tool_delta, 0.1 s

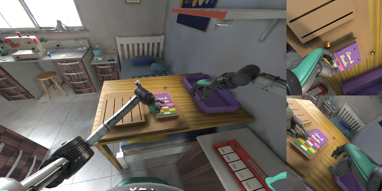R 296 366 375, 0 100 0, -33 0 94, 32, tips 15 24 124, 24 70 126, 6 71 125, -10 40 66, -21 39 59. L 116 450 409, 83 35 42, 38 -93 2, 22, tips 11 -37 124, 21 -80 125, 4 -67 125, -10 -40 66, -22 -39 59. Base. Head -2 41. Camera 556, 0 69 73, 100 0 0

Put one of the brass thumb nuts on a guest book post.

R500505501t500500500i500500500r500500500l500500500 L501505496500499500499t500500500i500500500m500500500r500500500l500500501 B500500500
